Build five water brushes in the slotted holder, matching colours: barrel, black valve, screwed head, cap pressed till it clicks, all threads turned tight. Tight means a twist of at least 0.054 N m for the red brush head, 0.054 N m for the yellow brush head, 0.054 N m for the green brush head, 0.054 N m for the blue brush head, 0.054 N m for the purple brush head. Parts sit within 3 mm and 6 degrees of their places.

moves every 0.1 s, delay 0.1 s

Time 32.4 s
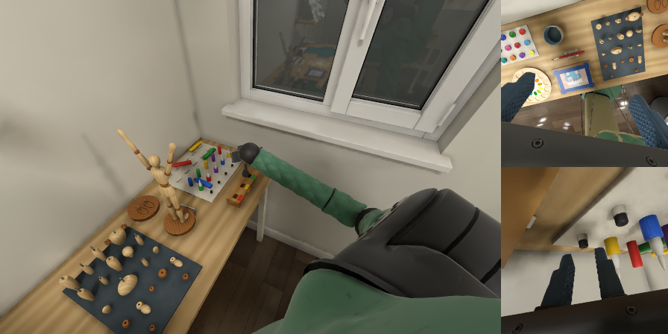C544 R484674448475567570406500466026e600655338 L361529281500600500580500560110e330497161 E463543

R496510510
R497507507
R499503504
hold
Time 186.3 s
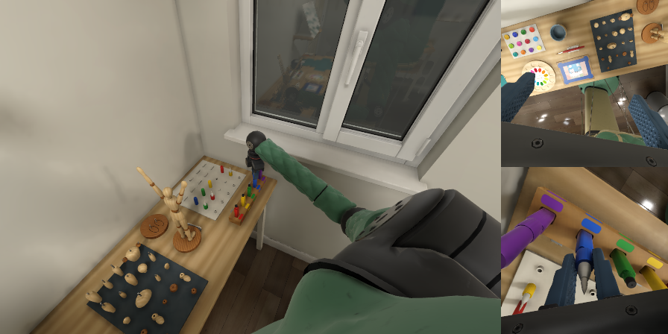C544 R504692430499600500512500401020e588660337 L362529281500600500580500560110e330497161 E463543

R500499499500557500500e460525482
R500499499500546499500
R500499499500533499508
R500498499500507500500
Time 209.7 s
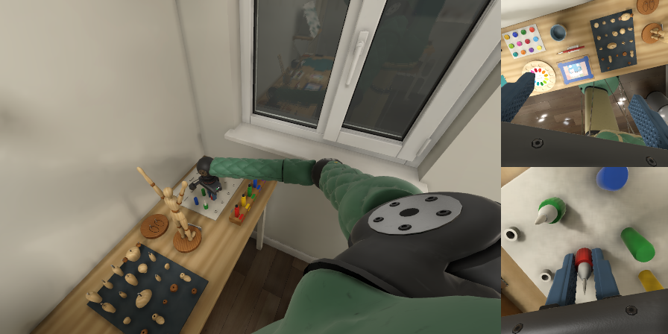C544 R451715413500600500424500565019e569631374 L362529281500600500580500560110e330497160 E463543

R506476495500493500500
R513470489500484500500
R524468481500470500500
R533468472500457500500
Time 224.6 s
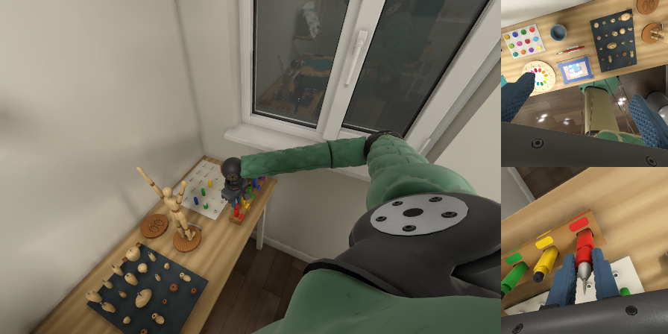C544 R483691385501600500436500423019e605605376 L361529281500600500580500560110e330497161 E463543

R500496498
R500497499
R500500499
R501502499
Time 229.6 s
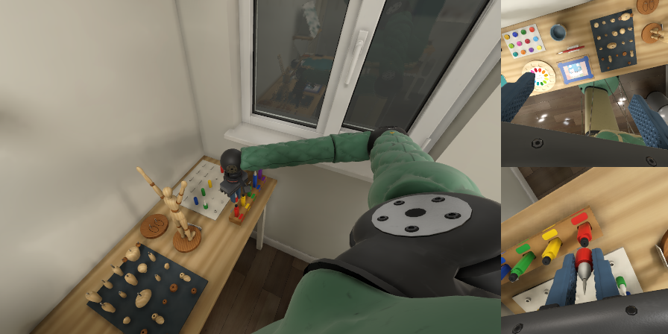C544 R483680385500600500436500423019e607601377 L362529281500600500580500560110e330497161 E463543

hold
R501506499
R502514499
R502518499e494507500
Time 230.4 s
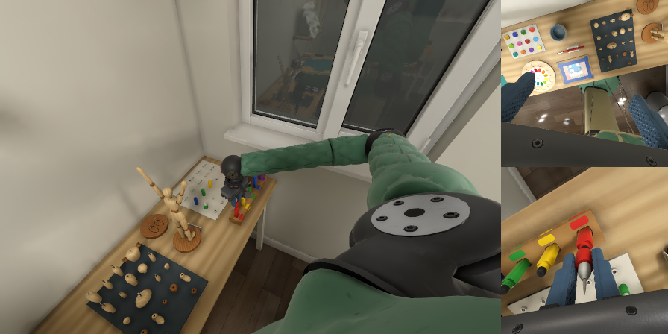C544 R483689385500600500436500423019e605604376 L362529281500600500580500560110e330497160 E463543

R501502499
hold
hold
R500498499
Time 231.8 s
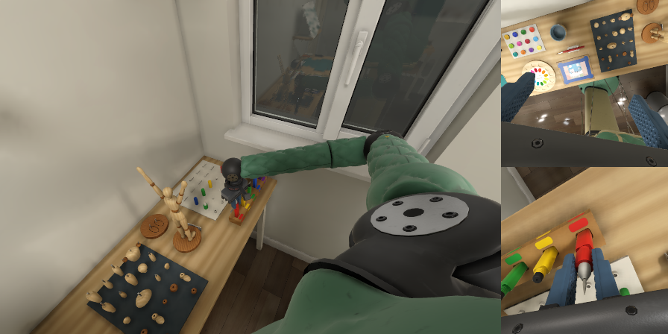C544 R483691385500600500436500423019e605604376 L361529281500600500580500560110e330497161 E463543

R500499500
R500496500
hold
hold
R501500499
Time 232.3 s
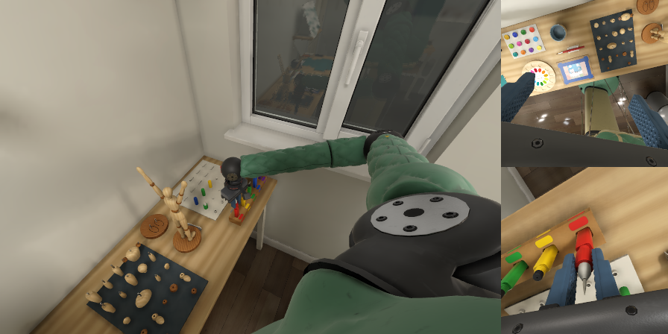C544 R483690385500600500436500423019e605604376 L362529281500600500580500560110e330497160 E463543

R501502499
R501503499
R500502499
hold
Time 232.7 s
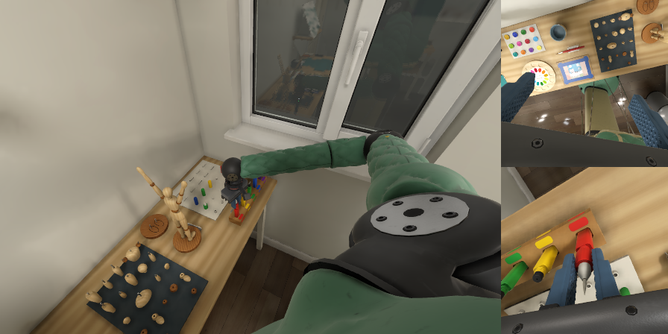C544 R483691385500600500436500423019e605604376 L362529281500600500580500560110e330497161 E463543

hold
hold
R502499499
R502496498
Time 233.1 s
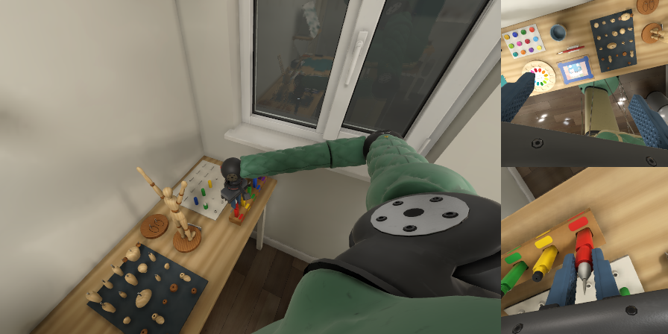C544 R483691385501600500436500423019e605604376 L361529281500600500580500560110e330497161 E463543

hold
hold
R501500498
R501502499
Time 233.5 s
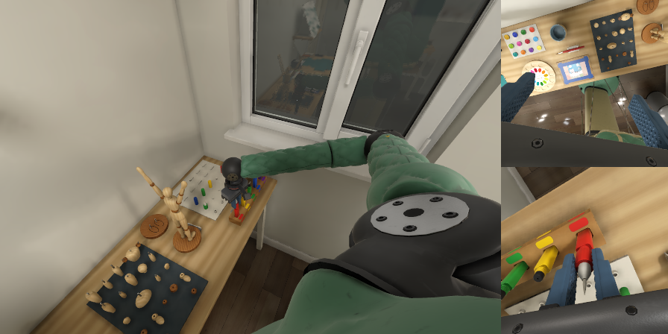C544 R483691385500600500436500423019e605604376 L362529281500600500580500560110e330497160 E463543

R500503499
R500502499
hold
hold
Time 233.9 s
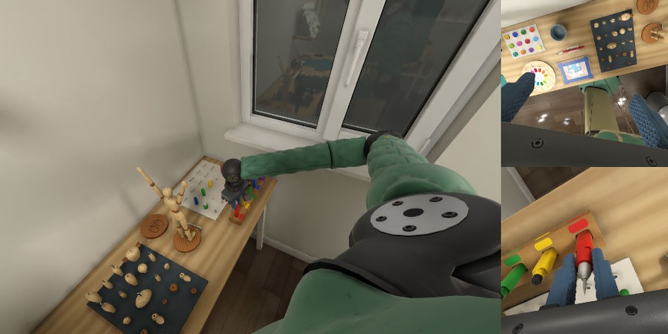C544 R483692385500600500436500423019e605605376 L362529281500600500580500560110e330497160 E463543

hold
R501499500500512501500
R501499500500526501500
R501499499500542500500
R500499499501554500500
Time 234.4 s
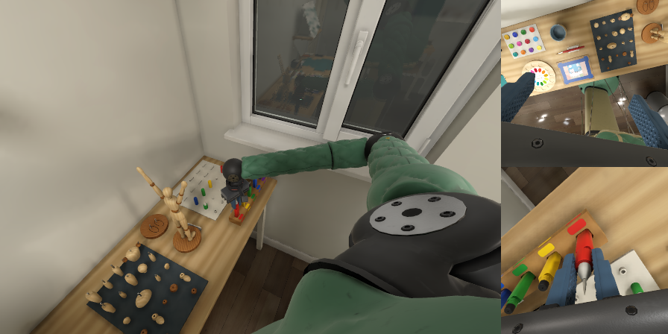C544 R483692385500600500414500449019e606606375 L362529281500600500580500560110e330497160 E463543

R500499499501559500500
R500499499500560500500
R500499499500560500500
R500499499500560500500
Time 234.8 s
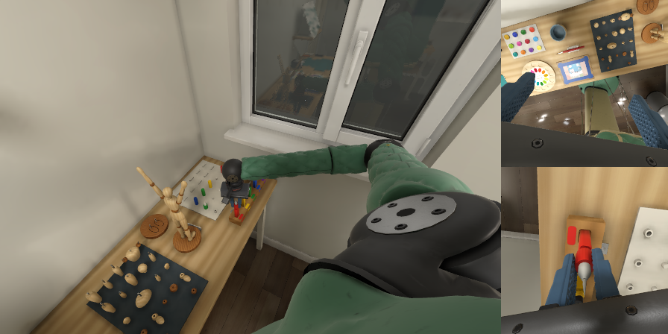C544 R483692385500600500405500530019e606612372 L362529281500600500580500560110e330497160 E463543

R500499499500561500500
R500499499500561500500
R500499499501560500500
R500499499501561500500e497516492
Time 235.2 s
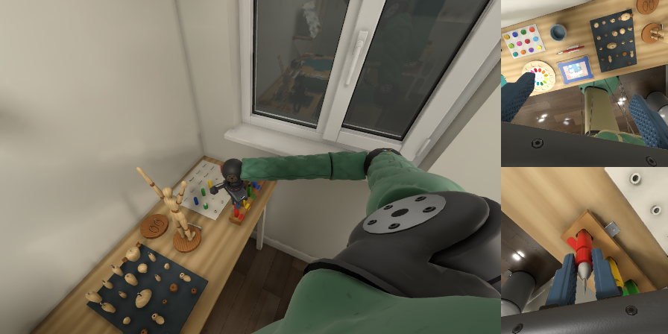C544 R483692385500600500461500592019e607618368 L362529281500600500580500560110e330497160 E463543

R501499499500560501500
R500499499500561501500
R500499499500560500500
R500499499500561500500
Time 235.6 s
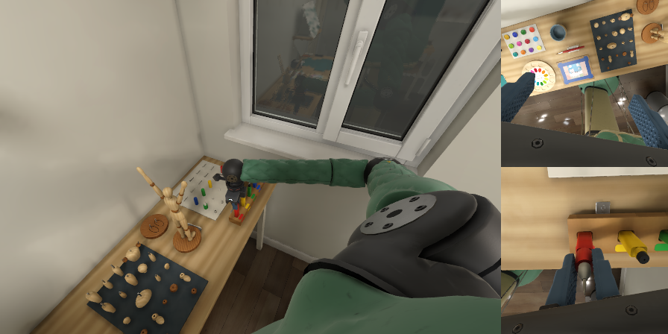C544 R483692385500600500544500590019e607624363 L362529281500600500580500560110e330497161 E463543

R500499499500561501500
R500499499500561500500
R500499499500561500500
R500499499500562500500e492525484
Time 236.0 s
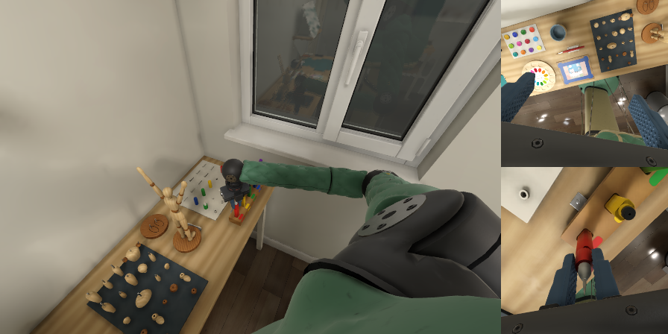C544 R483692385501600500597500526019e606633357 L362529281500600500580500560110e330497161 E463543

R501499499501561501500
R500499499501560501500
R500499499500560500500
R500499499500561500500
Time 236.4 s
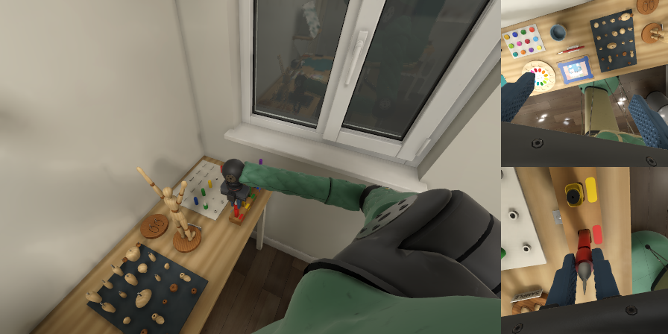C544 R483692385500600500582500443019e604644348 L362529281500600500580500560110e330497161 E463543

R500499499500560501500
R500499499500559501500e482532472
R500499499500550500500
R500499499500534500510
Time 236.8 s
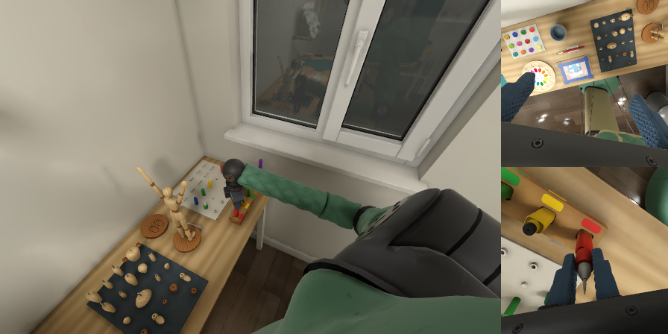C544 R483692385500600500517500401019e599656337 L361529281500600500580500560110e330497161 E463543

R500499499500508500509
R500498499500483500500
R501498500500461500500
R501498500500448501500e512470531
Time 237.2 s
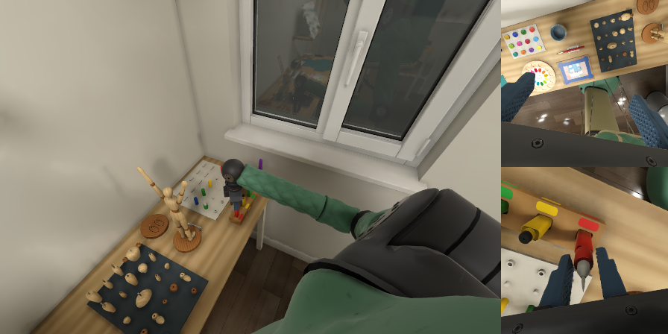C544 R483692385501600500530500405028e600654339 L361529281500600500580500560110e330497161 E463543

R501498500500441501500
R501499500500441500500
R502499499500441500500
R501498499499441500500
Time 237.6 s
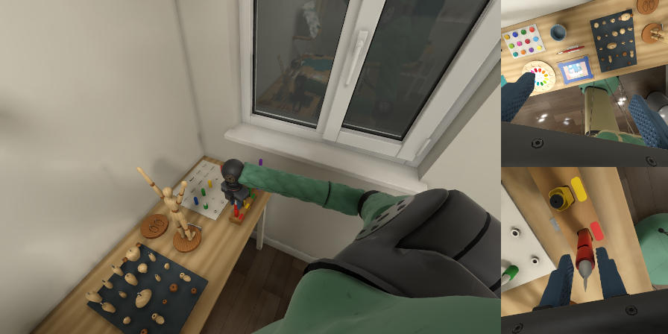C544 R483692385500600501591500458028e605641350 L361529281500600500580500560110e330497161 E463543

R501498499499441500500
R501499500500441500500
R501499499500441500500
R500498499500440500500
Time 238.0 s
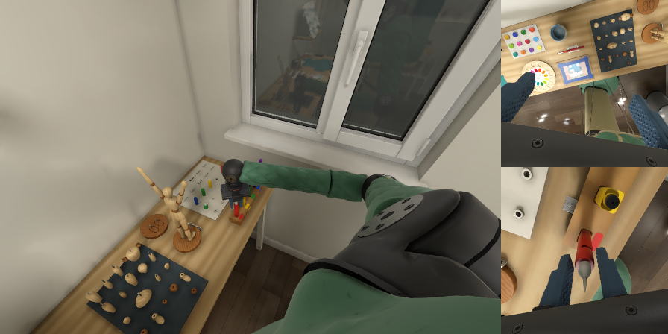C544 R483692385500600501592499539028e607631358 L361529281500600500580500560110e330497161 E463543

R501498500499441500500
R501499500499442500500
R501499500500442500500
R500499499500441500500
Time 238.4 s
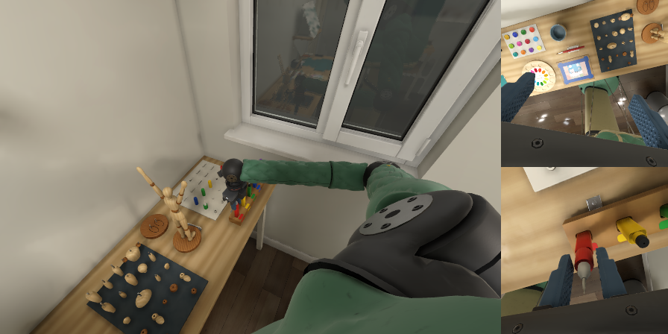C544 R483692385500600500532500595028e607623364 L362529281500600500580500560110e330497161 E463543

R500498499500441500500e496483514
R501498499500440500500
R501498499500442500500
R501499499500441500500
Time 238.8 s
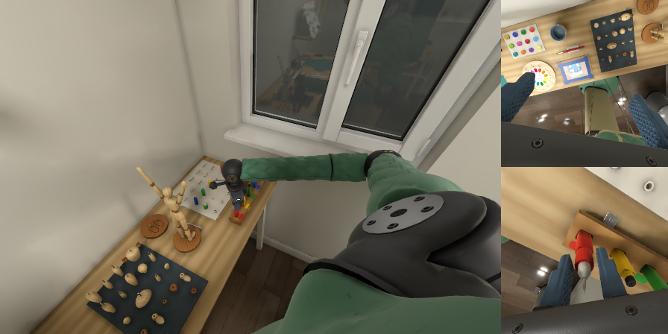C544 R483692385500600500453500588028e607616369 L362529281500600500580500560110e330497160 E463543

R500498500500440500500
R501498499500440500500
R500498499500441500500
R500499499500442500500
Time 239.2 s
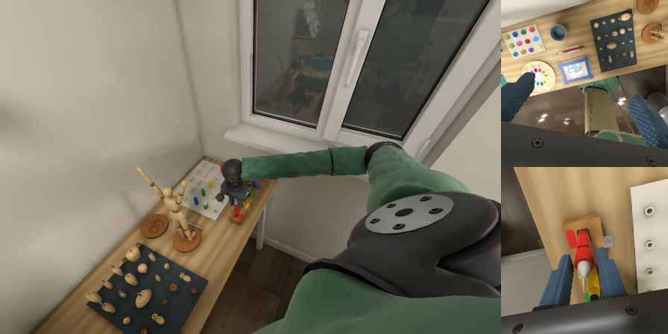C544 R483692385500600501403500523028e606611372 L362529281500600500580500560110e330497160 E463543

R501499499500440500500
R501499500500442500500
R501498499500453500500
R500498499500465500500
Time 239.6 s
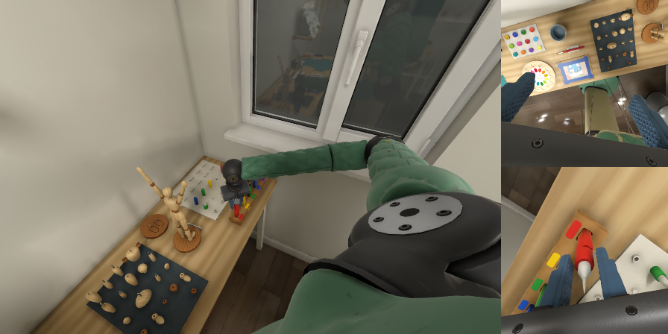C544 R483692385500600500415500448028e606606375 L362529281500600500580500560110e330497160 E463543

R501499499500481500500
R500499499500493500500
hold
hold
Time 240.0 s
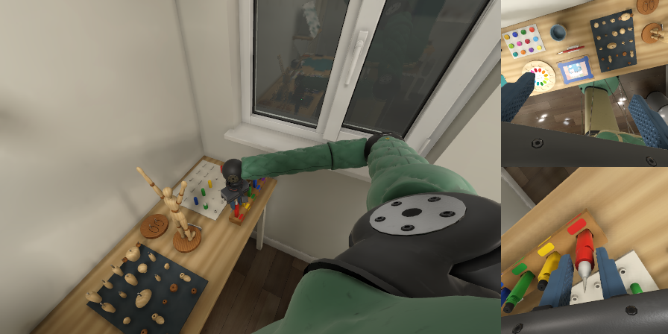C544 R483692385500600500425500434028e605606375 L362529281500600500580500560110e330497160 E463543

R501499499500512500489
R501499499500525500500
R501499499500541500500
R500498500500552500500
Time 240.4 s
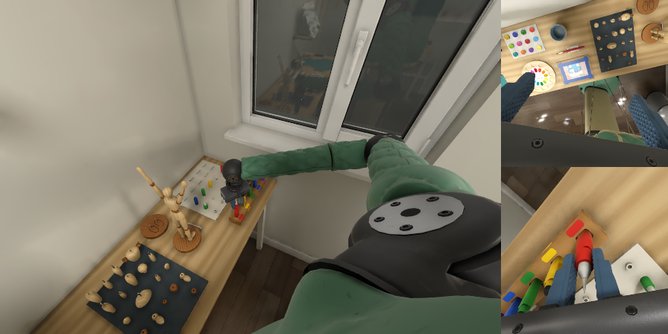C544 R483692385500600500408500461020e606607374 L362529281500600500580500560110e330497160 E463543

R500499499500558500500e497512496
R500500499500558500500
R501500499500559500500
R501499499500560500500
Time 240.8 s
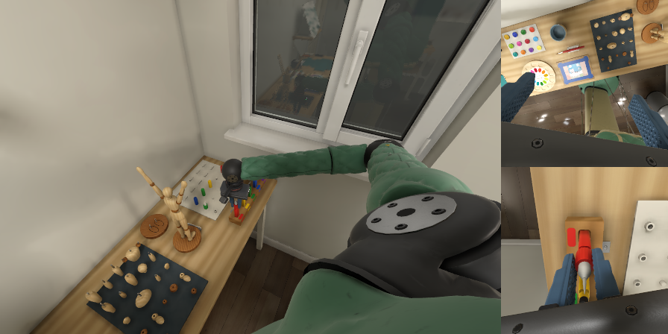C544 R483692385500600500409500542020e606612371 L362529281500600500580500560110e330497160 E463543

R500499499501559500500
R500500499501558500500
R500499499500559500500
R501499500500559500500
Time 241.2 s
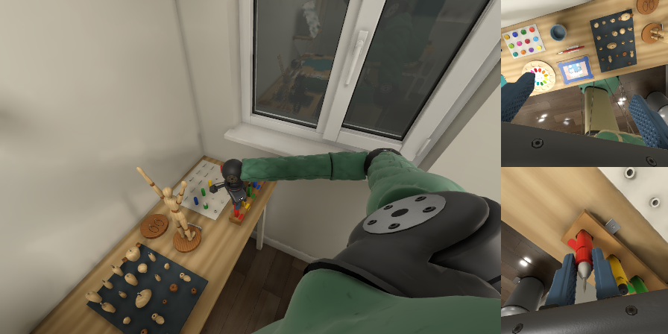C544 R483692385500600500469500595020e607618368 L362529281500600500580500560110e330497161 E463543

R501500499500560500500
R501500499500558500500
R500499499500560500500
R500499499500559500500e495518490
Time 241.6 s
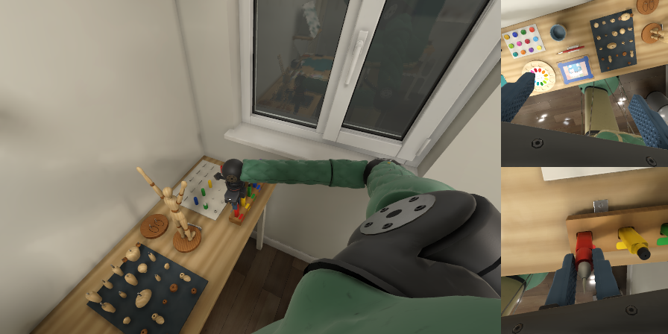C544 R483692385500600500550500587020e607625363 L362529281500600500580500560110e330497161 E463543

R500499499500560500500
R501499499501560500500
R501499499501559500500
R500499499500559501500
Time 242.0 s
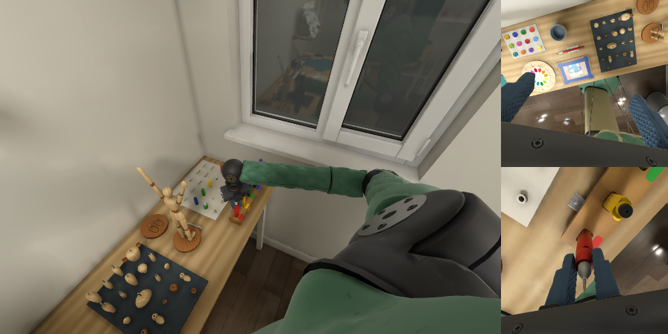C544 R483692385500600500598500520020e606633357 L362529281500600500580500560110e330497161 E463543

R500499499500559501500
R500500499500559500500
R501499499500559500500
R501499499500560500500
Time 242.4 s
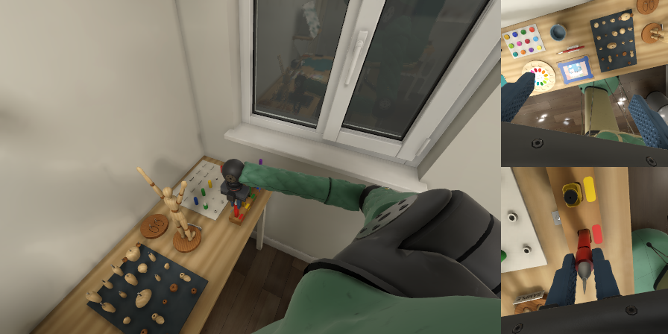C544 R483692385500600500581500441020e604644348 L361529281500600500580500560110e330497161 E463543

R500499499501559500500e484531475
R500500499501557500500
R500499499500548500500
R501499499500533500509
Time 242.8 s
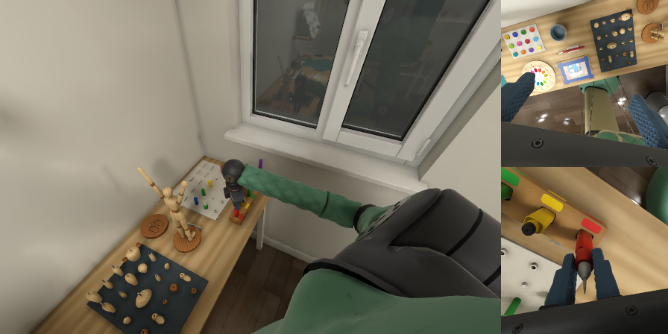C544 R483693385500600500516500401020e599656337 L361529281500600500580500560110e330497161 E463543

R501499500500508500500
R501498500500483500500e502489514
R500498500500461500500
R501498500500448500500
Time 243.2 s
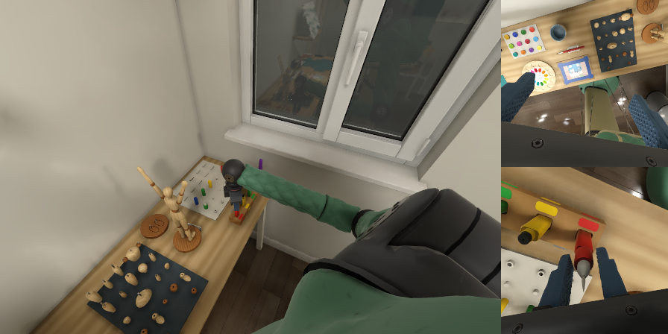C544 R483692385500600500531500405029e600653340 L361529281500600500580500560110e330497161 E463543

R501499500500442500500
R502499500500441500500e508468530
R501499499500442500500
R501498499499441500500
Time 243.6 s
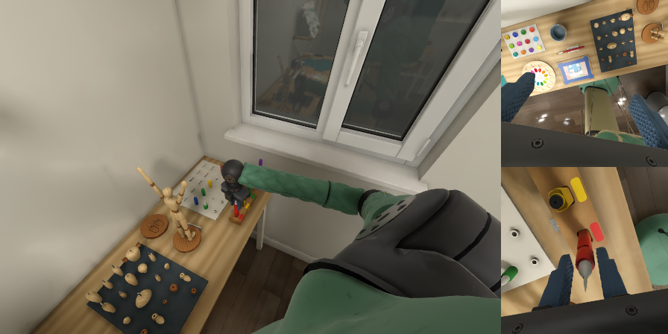C544 R483693385501600501591500458029e605640351 L361529281500600500580500560110e330497161 E463543

R501498499499441500500
R501498500499442501500
R501498499500442501500
R501499499500441500500
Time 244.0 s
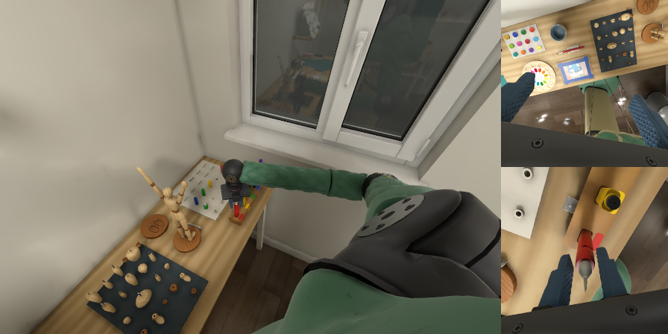C544 R483692385500600500592500540029e607630359 L362529281500600500580500560110e330497161 E463543

R501499499500442500500
R500499500500441500500
R501498500500442500500
R500498499500440500500
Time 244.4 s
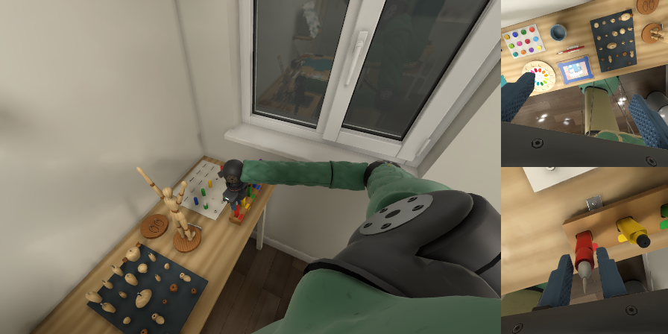C544 R483693385500600500533500594029e607623364 L362529281500600500580500560110e330497161 E463543

R501498499500440500500
R500498499500440500500
R500498499500442500500
R501499500500441500500
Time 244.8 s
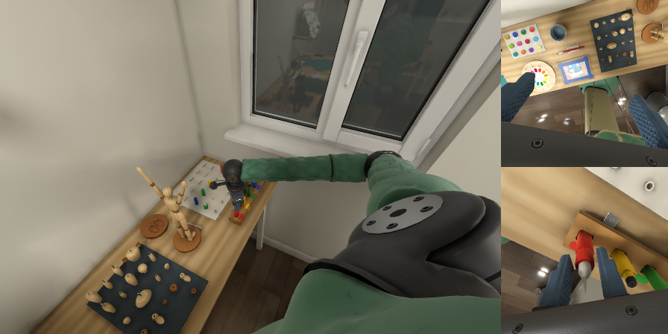C544 R483692385500600500451500587029e607616369 L362529281500600500580500560110e330497160 E463543

R501499500500442500500
R501499499500441500500
R500498498500440500500e493487511
R501499499500441500500
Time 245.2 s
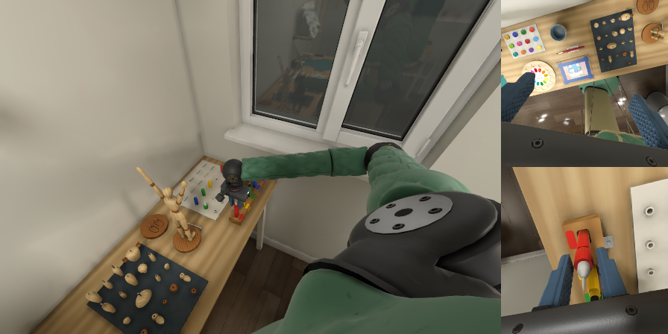C544 R483693385500600500403500523029e606611372 L362529281500600500580500560110e330497160 E463543

R501498500500441500500
R501499499500444500500
R500498499500452500500
R500499499500465500500
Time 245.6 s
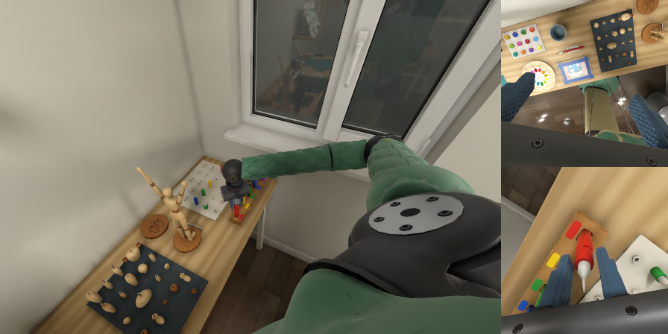C544 R483693385500600500414500448029e605606375 L362529281500600500580500560110e330497160 E463543

R500498499500480500500
R501499499
hold
hold
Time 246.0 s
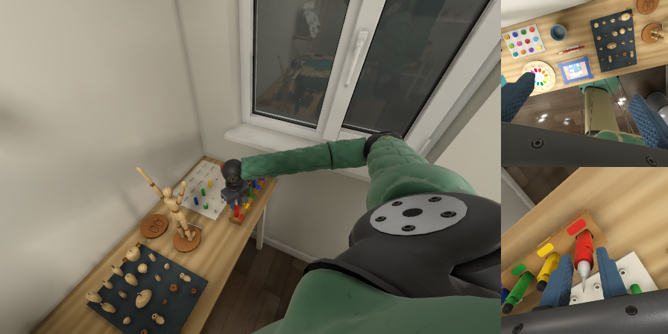C544 R483693385500600500425500434029e605605375 L362529281500600500580500560110e330497160 E463543

R500499499500512500489
R500499499500525500500
R501499499500541500500
R501498499501552500500
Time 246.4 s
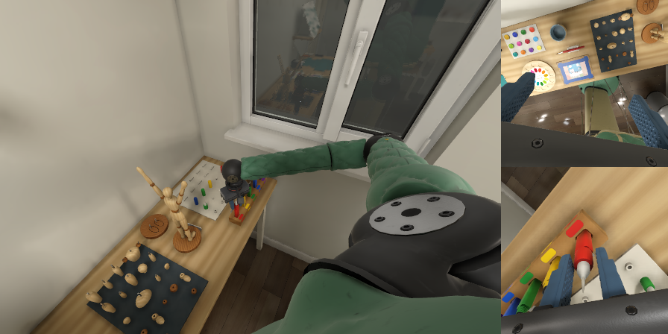C544 R483693385500600500408500462020e606607374 L362529281500600500580500560110e330497160 E463543

R501499499501557500500
R501500499500558500500
R501500499500560500497
R500499500500559500500e497513495
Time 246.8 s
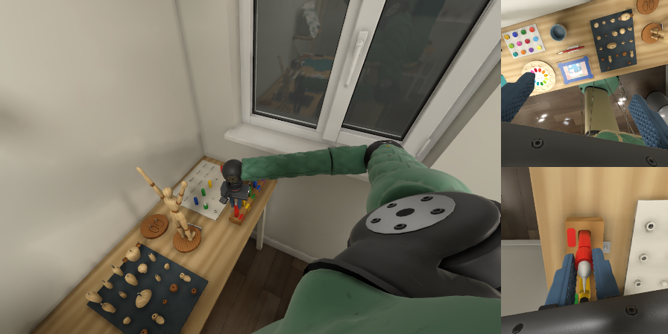C544 R483693385500600500409500541020e607612371 L362529281500600500580500560110e330497160 E463543

R500499499500559500500
R500499499500560500500
R500499499500558500500
R501499499500559500500
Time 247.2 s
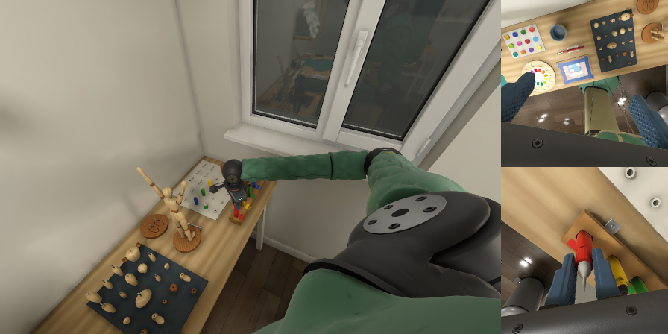C544 R483693385500600500470500595020e607617368 L362529281500600500580500560110e330497160 E463543

R501499499500559500500
R500499499501559500500
R500499499500558500500
R501499499500559500500
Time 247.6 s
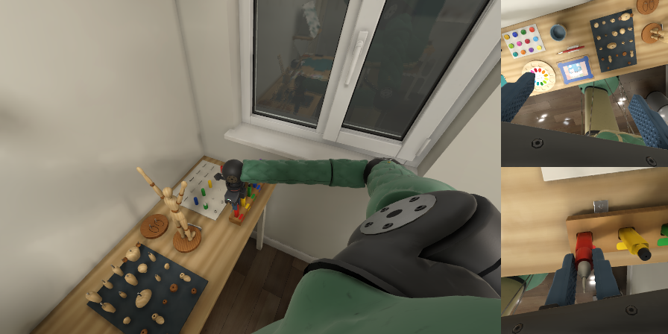C544 R483693385500600500550500587020e607624363 L362529281500600500580500560110e330497161 E463543

R501499499500560500500
R500499499500559500500e494521488
R500499500500560500500
R500499500500558500500
